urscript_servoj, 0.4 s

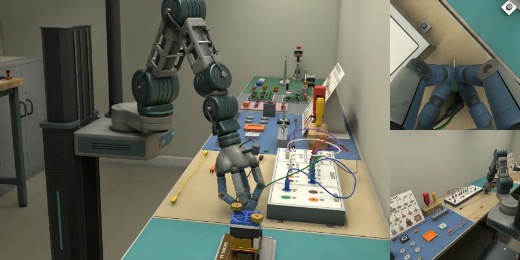R joints 44 -5 24 130 -1 2 140, 496 -367 28, 32 -24 -91, -95 -6 -32, 7, tips 0 -9 156, 9 0 156, 0 17 156, -19 0 156. Torso joints 555. Base. Camera 617 -1551 525, -21 95 -24, 98 22 1
servoj([0.7689, -0.0858, 0.4276, 2.2617, -0.0152, 0.0364, 2.4429])
rq_move(244)
set_thumb([0.000, -0.009, 0.156])
set_index([0.009, 0.000, 0.156])
set_middle([0.000, 0.017, 0.156])
set_ring([-0.019, 0.000, 0.156])
set_torso([0.555])
set_base([0.000, 0.000, 0.0000])

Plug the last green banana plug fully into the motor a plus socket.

servoj([0.7412, -0.0776, 0.3077, 2.1683, 0.0241, 0.3310, 2.4307])
rq_move(255)
set_thumb([0.000, 0.004, 0.149])
set_index([-0.011, 0.000, 0.144])
set_middle([0.000, -0.001, 0.146])
set_ring([0.001, 0.000, 0.145])
set_base([0.000, 0.000, 0.0002])
